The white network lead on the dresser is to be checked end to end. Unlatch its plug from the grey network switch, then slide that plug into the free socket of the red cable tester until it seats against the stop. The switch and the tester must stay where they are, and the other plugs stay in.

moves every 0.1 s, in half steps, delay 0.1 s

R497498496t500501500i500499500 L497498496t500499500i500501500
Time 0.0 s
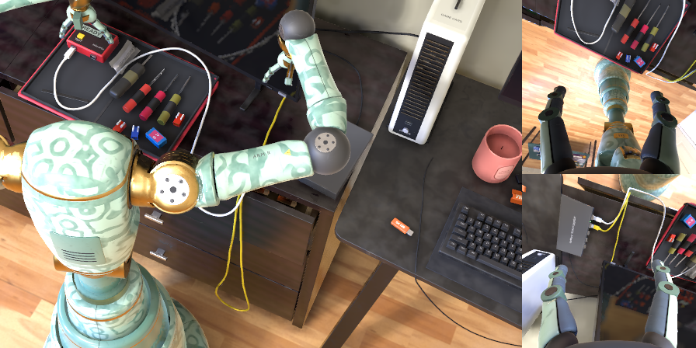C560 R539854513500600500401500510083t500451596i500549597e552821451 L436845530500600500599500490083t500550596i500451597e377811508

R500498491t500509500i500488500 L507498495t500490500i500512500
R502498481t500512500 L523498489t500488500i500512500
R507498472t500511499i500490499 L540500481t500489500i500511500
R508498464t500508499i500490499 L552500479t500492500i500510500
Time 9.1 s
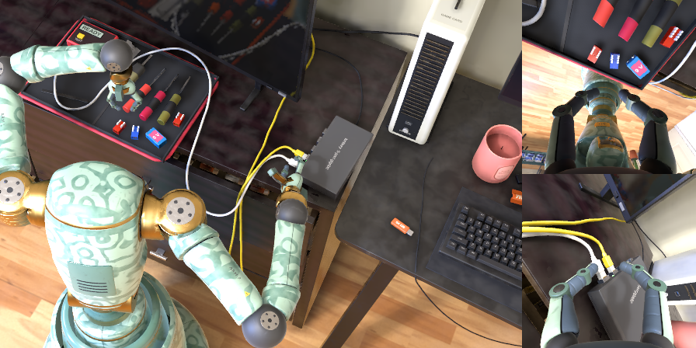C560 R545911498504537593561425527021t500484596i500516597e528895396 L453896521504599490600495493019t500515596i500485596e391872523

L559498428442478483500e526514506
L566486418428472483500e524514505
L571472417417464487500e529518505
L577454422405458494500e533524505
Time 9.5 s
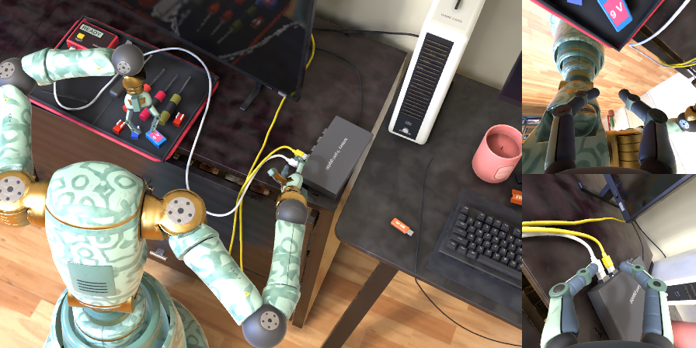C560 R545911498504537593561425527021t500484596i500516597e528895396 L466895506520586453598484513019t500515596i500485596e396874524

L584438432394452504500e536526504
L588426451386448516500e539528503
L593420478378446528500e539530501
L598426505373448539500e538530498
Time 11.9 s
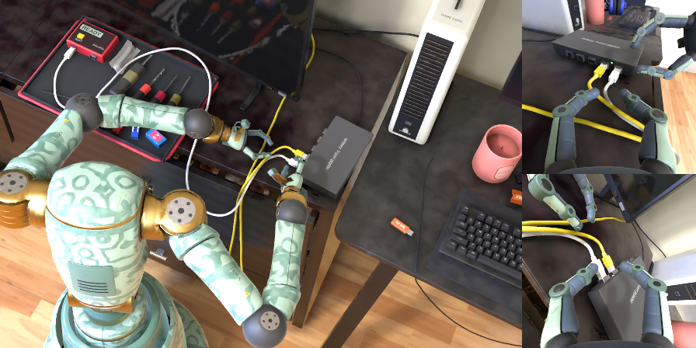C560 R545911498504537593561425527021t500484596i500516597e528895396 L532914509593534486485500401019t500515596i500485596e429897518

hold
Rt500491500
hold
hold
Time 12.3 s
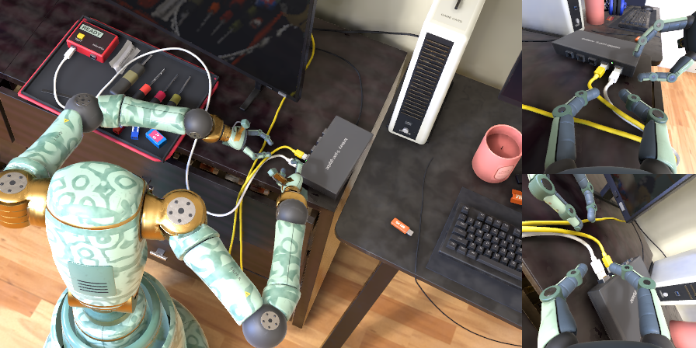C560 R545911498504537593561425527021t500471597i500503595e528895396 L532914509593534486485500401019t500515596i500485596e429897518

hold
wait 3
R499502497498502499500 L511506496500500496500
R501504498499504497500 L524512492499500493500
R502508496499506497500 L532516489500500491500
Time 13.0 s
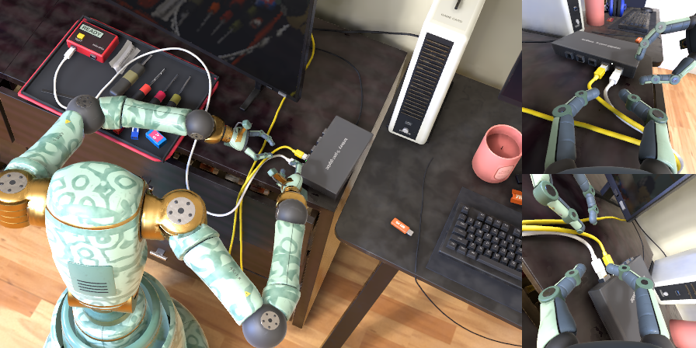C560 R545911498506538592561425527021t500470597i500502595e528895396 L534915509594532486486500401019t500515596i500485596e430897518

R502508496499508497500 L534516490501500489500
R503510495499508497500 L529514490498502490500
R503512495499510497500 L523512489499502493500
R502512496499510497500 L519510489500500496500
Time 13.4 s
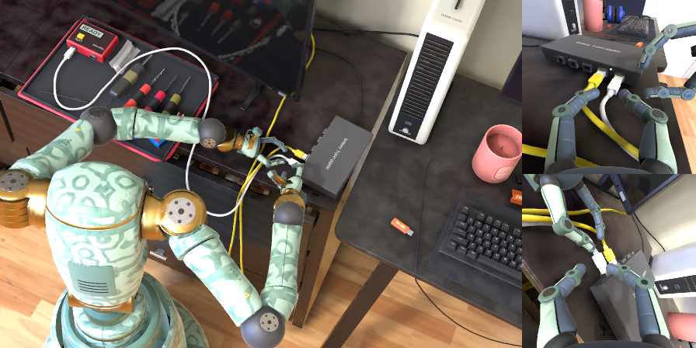C560 R546914497511538592561424524021t500470597i500502595e527896396 L541919507595526485485500401019t500515596i500485596e437902513

R504510497499508497500e498516504 L514506489
R504508497499506497500e502502501 L511506490499500497500
R502506496499504497500e502498501 L510506489
R499502497499502497500 L504502491499500497500
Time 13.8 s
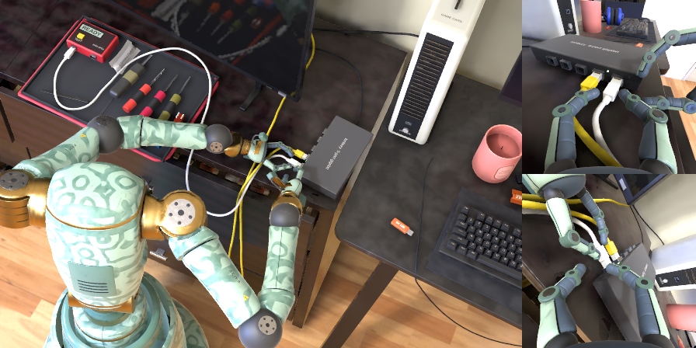C560 R547916497518539591560423521021t500470597i500502595e526899396 L545921505596524485485500401019t500515596i500485596e441906509

hold
hold
Lt500495500i500504500
hold
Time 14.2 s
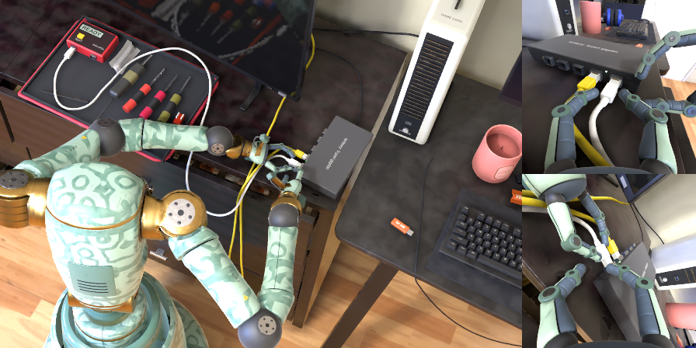C560 R548917497518539590560423521021t500470597i500502595e526900396 L546921505596523485485500401020t500515596i500485596e441906508

Lt500495500i500504500
Lt500495500i500505500
Lt500500499
Lt500498499i500503499
Lt500484492i500522489
Lt500472482i500535472
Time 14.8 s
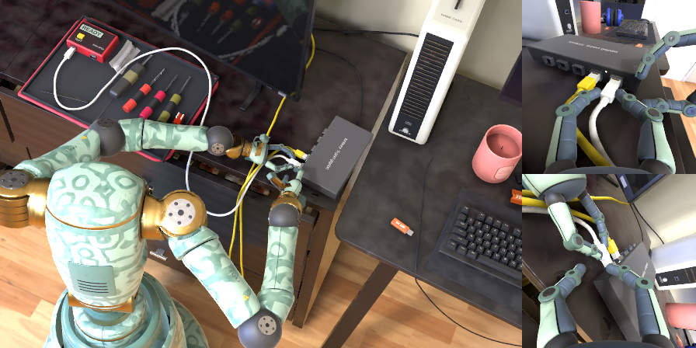C560 R548916497518539590560423521021t500470597i500502595e526900396 L546921505596523485485500401012t500511596i500488597e441906508

Lt500468472i500539457
Lt500470473
Lt500471474i500539458
Lt500472475
hold
L497492501
L497486501501498503500
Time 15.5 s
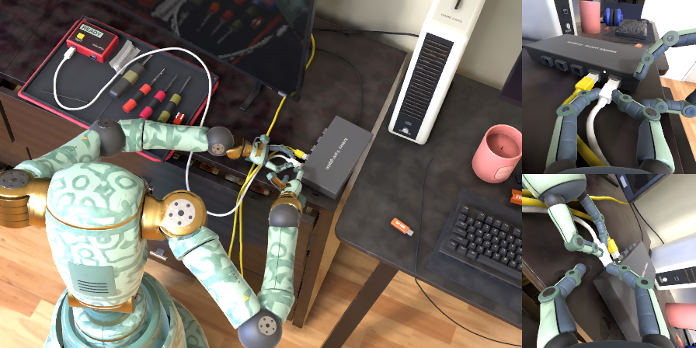C560 R548916497518539590560423521021t500470597i500502595e526900396 L546921505596523485484500401007t500506594i500488596e441906508

L496482498
L496482498
L496488498500500500500
L498494499t500481484i500532463
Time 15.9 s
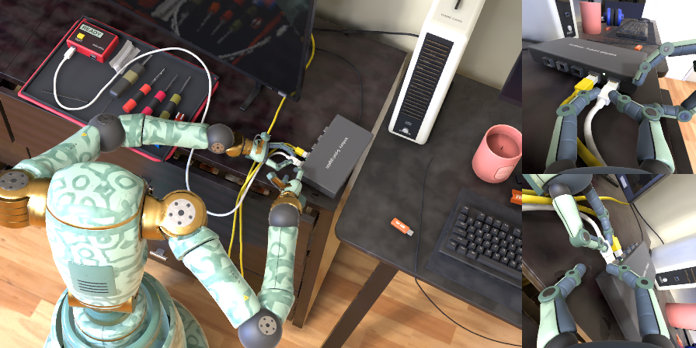C560 R547916497518539590560423521021t500470597i500502595e526900396 L545918505596524485485500401000t500498590i500496594e441903510

hold
Lt500507507i500500503
hold
Lt500505505i500503501
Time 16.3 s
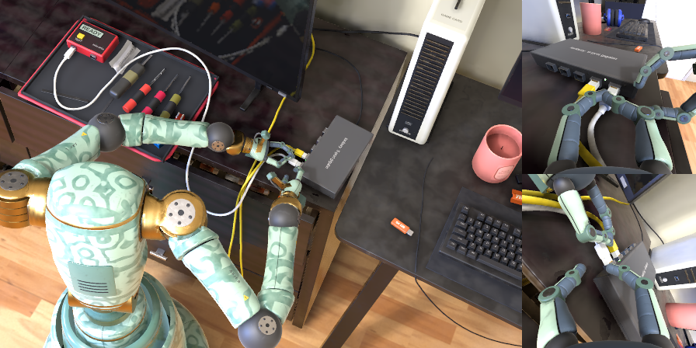C560 R548916497518539590560423521021t500470597i500502595e526900396 L546918505596525485485500401000t500498591i500495596e441903510

Lt500499499i500511495
Lt500498499i500508496
Lt500504500i500500498
Lt500510501i500491500
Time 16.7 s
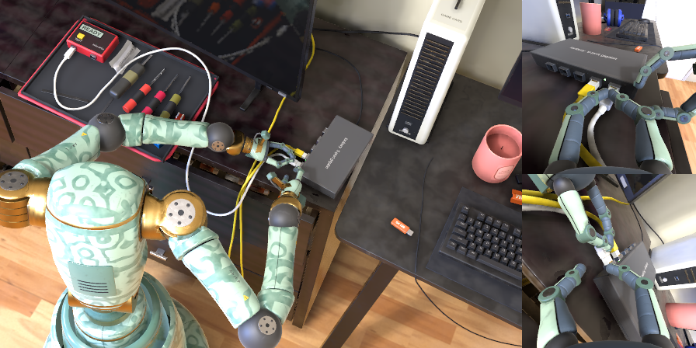C560 R548916497518539590560423521021t500470597i500502595e526900396 L546918505596525485485500401000t500504595i500496597e441903510

Lt500511501i500489501
Li500490501
hold
hold
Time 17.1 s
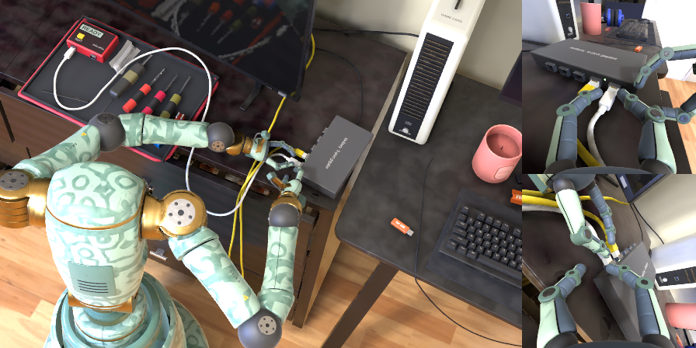C560 R548916497518539590560423521021t500470597i500502595e526900396 L546918505596525485485500401016t500515597i500487597e441903510

hold
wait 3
L496498498
L498500499
hold
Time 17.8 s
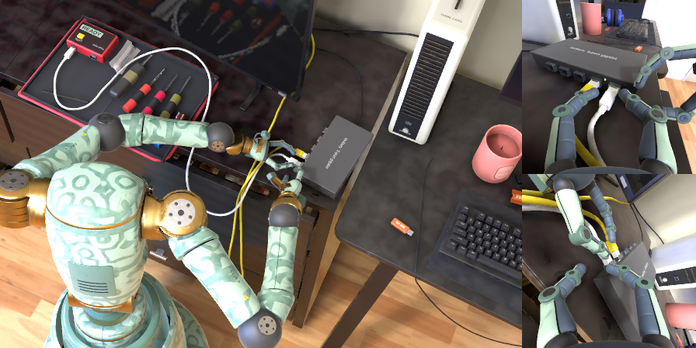C560 R548916497518539590560423521021t500470597i500502595e526900396 L546918506596525485485500401020t500516597i500485597e441903510

hold
hold
L496504498500502500500
L494510499501504498500
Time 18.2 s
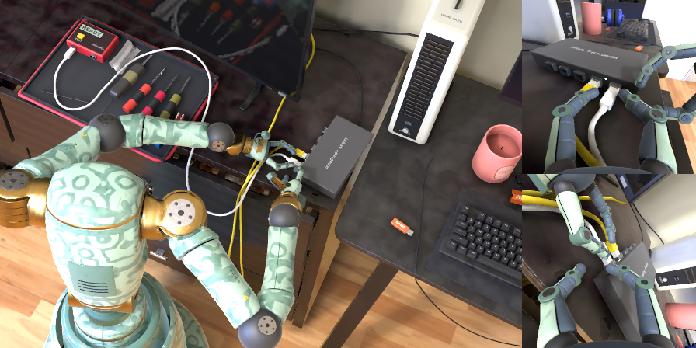C560 R548916497518539590560423521021t500470597i500502595e526900396 L546918506596525485485500401020t500516597i500485597e441903509

L495514497
L496512498
hold
hold
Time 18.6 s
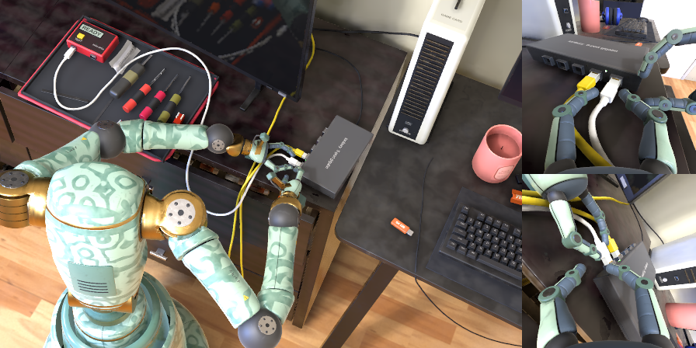C560 R547916497518539590560423521021t500470597i500502595e526900396 L545921506596524484483500401020t500516597i500484597e441907508

hold
L499500497t500494500i500505500
L498500499499500502500
Lt500494500i500506500
Lt500499500i500506500
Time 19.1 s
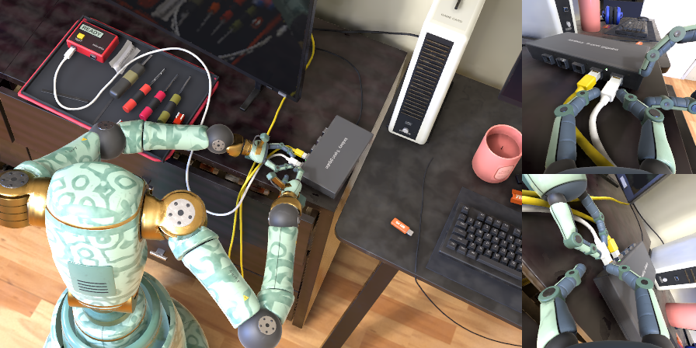C560 R547916497518539590560423521021t500470597i500502595e526900396 L545922506596525484483500401014t500512597i500487597e441907508

Lt500499499i500506499
Lt500489495i500513494
Lt500475486i500530479
Lt500467474i500538460
Lt500467472i500538456
hold
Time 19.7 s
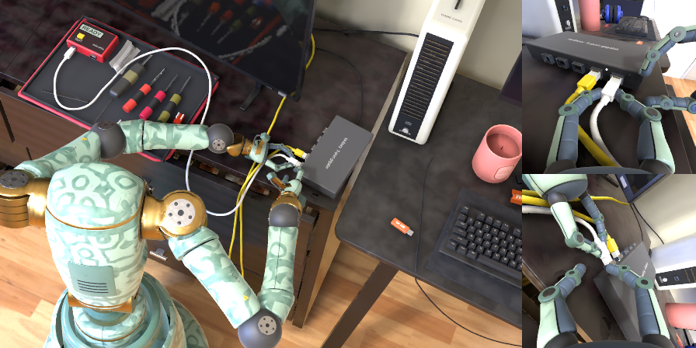C560 R548916497518539590560423521021t500470597i500502595e526900396 L546922506595525483483500401008t500509596i500490597e441907508

hold
L498492499i500539456
L497486501502498501500
L496480498
L496480498499500502500
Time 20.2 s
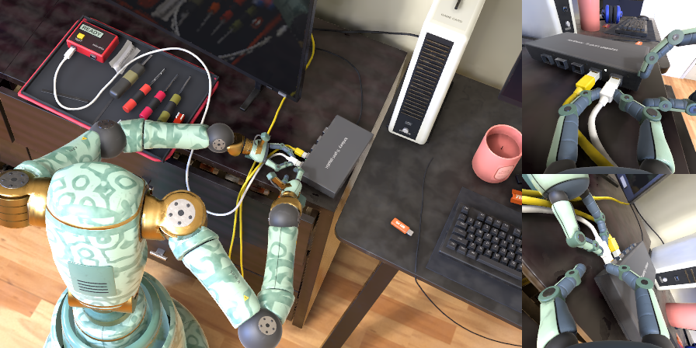C560 R548917497518539590560423521021t500470597i500502595e526900396 L546920506595526484483500401007t500508595i500490597e441905509

L498486499499500502500
Ri500499500 L498492499
Ri500498499
Ri500496498
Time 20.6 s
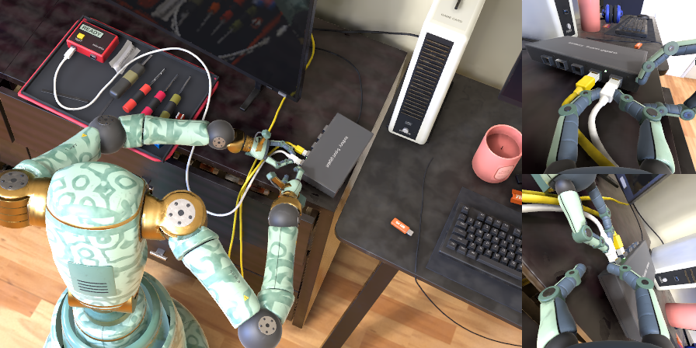C560 R547916497518539590560423521022t500470597i500503595e526900396 L546919506595527484483500401007t500508595i500490597e442904509

hold
Ri500495497
hold
Ri500498499
Ri500502502
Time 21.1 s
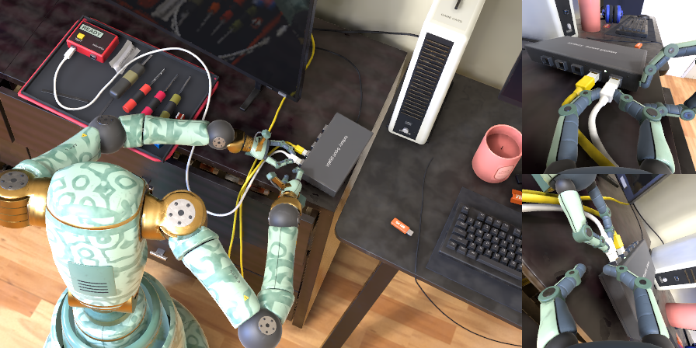C560 R548916497518539590560423521017t500470597i500498592e526900396 L546919506595527484483500401007t500508595i500490597e442904509

R499498502i500503502
R500500513501502498500i500505503e515508511
R502500523501504498500i500509504e524514525
R509500528i500512505
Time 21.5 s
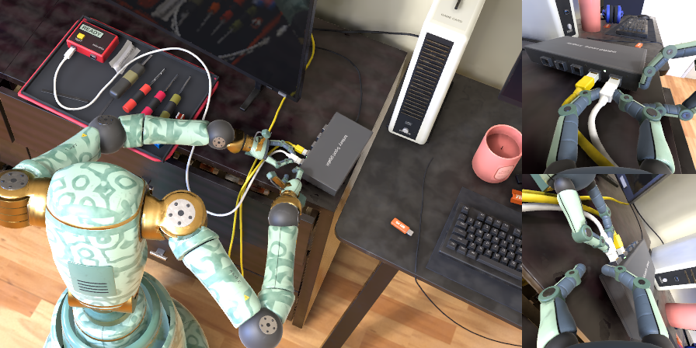C560 R548917498519538590560422520019t500470597i500500594e528901398 L546919506595527484483500401007t500507595i500489597e442904509

R511498528i500503501
R511498523i500497499
R511498519i500495498
R509498513i500496498
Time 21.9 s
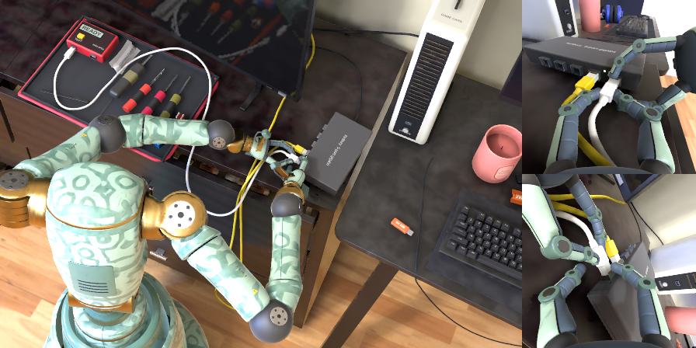C560 R550917504520538590560422520024t500470597i500506596e532903402 L546919506595527484483500401007t500507595i500489597e442904509

R506498510
R502498505
hold
R501498498504500506500 L497500496
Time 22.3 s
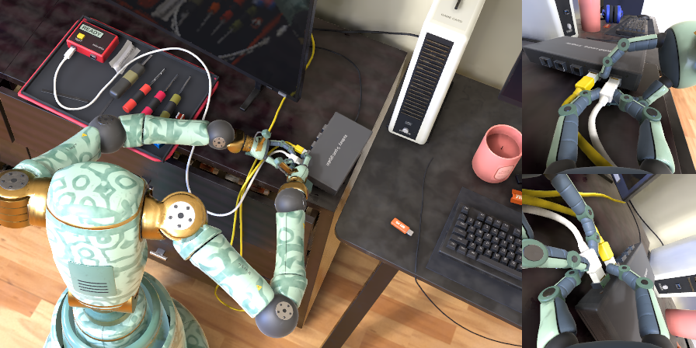C560 R552917506520538590560422520021t500470597i500502594e535903405 L546919506595527484483500401007t500507595i500489597e442904509

R502498496507500512500 L497504496
R502496496509500513500 L496506498
R502496496511500514500 L496506498
R502496496510500516500t500502500 L496506498
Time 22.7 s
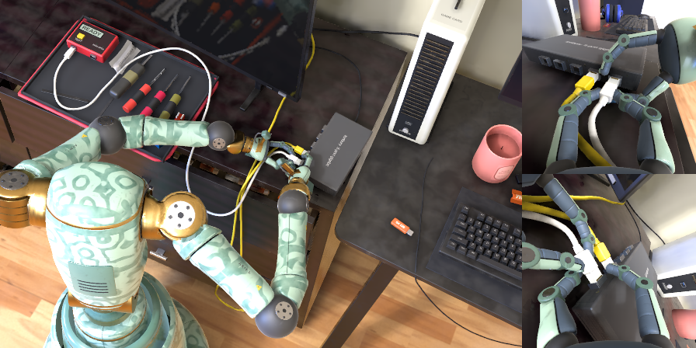C560 R553917506517535592566427516023t500468597i500502594e534902404 L546920506595527484483500401007t500507595i500489597e441905509

R500496496507500512500t500505499 L497506496
R499494497505500507500t500509499 Le501498498
Rt500512499i500502501
Rt500516498i500503501
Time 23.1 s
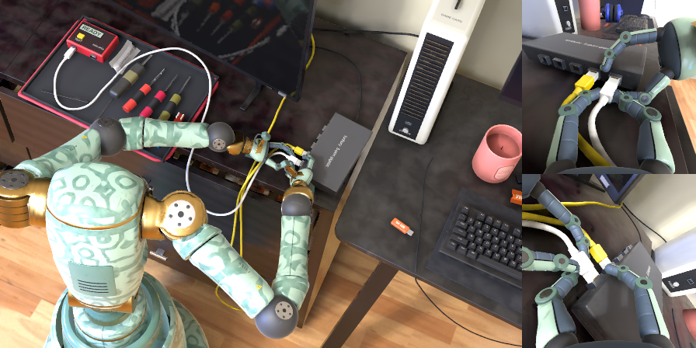C560 R553917506515532594571431513023t500466596i500501594e534901403 L546921506595526484483500401007t500507595i500489597e442905509

Rt500518498
Rt500520497i500503501
Rt500521497i500503501
Ri500502501 L494504499
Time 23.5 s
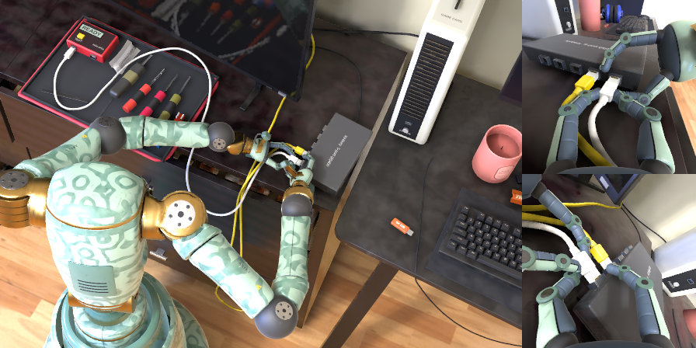C560 R553917506515532594571431512022t500470596i500502595e534901403 L546920506595526484483500401007t500507595i500489597e442905509

R499494497502500505500t500520497i500500501 L491506500
Rt500518498i500498500 L488506503501500503500
R501492498504502506500t500517498i500496499 L485506504
R501492498505502509500i500496498 L484504506500500504500
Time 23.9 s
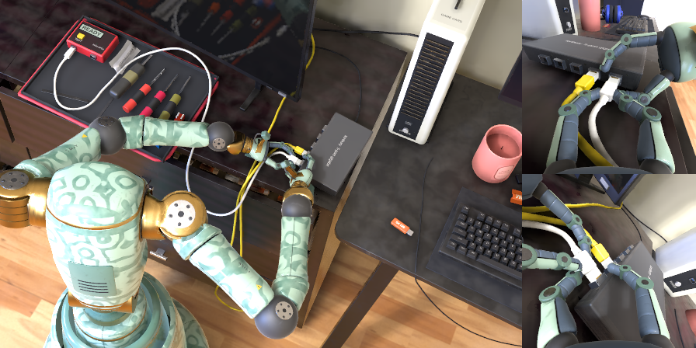C560 R553917506514531594572432512021t500471597i500503595e534901403 L545920506595526484483500401007t500507595i500489597e441904509

R501494498505500509500t500518497i500496498 L484504506
R502494496505500509500t500519495i500497497 L481506507500498504500
R504496497503502508500t500521494i500498497 L480506508
R504494497503502508500t500523493i500501498e502500501 L482504509
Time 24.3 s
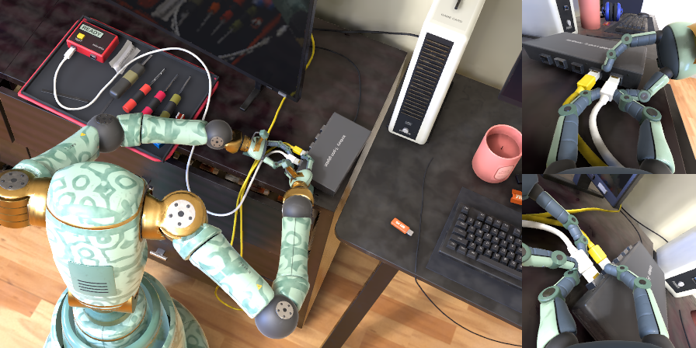C560 R552917506512529595575435510021t500468597i500500594e534900403 L544920507595528483483500401007t500508595i500490597e440904510

Rt500525493i500503499 L486504506501500503500
Rt500514495i500504501 L491502500501500503500
Rt500497503i500502502
Rt500482506i500500502
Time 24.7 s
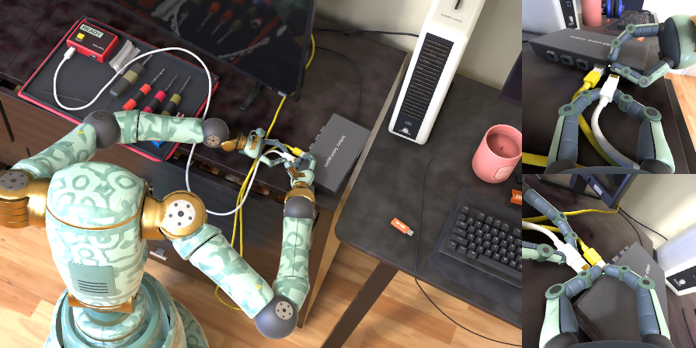C560 R553916506512528595578438509001t500490590i500502592e534900403 L542921508594529484483500401007t500507595i500489597e438903512

Rt500480505
Rt500472500
R496500500t500469496
Rt500470493
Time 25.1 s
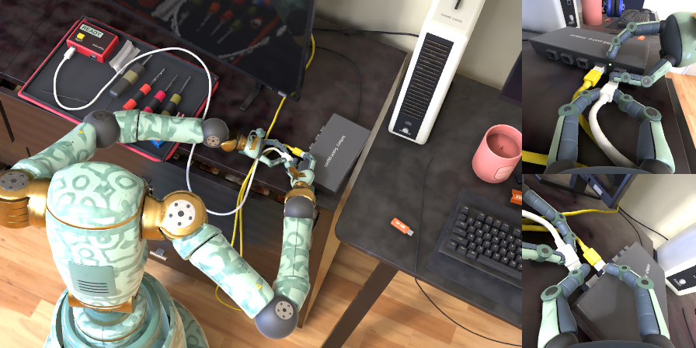C560 R553916506512528595578438508021t500470597i500502594e534900403 L542921508594530484483500401007t500507595i500490597e438903512

Rt500474493
Rt500478494
Rt500481495
hold
